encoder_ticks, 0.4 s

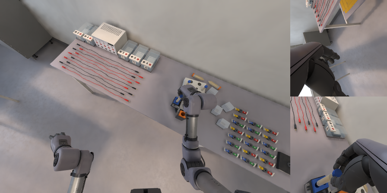R joints 3 -1 118 7 -83 -14, 474 -243 237, 3 -2 -100, 97 25 2, 14, tips 15 32 124, 22 61 125, 5 61 125, -12 43 56, -28 40 51. L joints -40 15 137 -35 -85 0, 189 449 262, -34 69 -63, -94 -21 27, 96, tips 15 12 123, 26 -105 124, 5 -106 125, -16 -106 122, -40 -102 103. Torso joints 649. Base. Camera 216 -2 916, 36 -1 -93, -3 -100 0
2077,2035,3385,2126,1107,1894,14,15,32,124,22,61,125,5,61,125,-12,43,56,-28,40,51,1592,2218,3607,1647,1081,2050,96,15,12,123,26,-105,124,5,-106,125,-16,-106,122,-40,-102,103,649,0,0,2048

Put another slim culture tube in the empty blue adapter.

2050,2031,3334,2121,1191,1879,1,16,45,120,22,56,123,5,52,121,-12,42,56,-27,40,51,1592,2218,3607,1648,1081,2050,96,15,12,123,26,-105,124,5,-106,125,-16,-106,122,-40,-102,103,649,0,0,2048
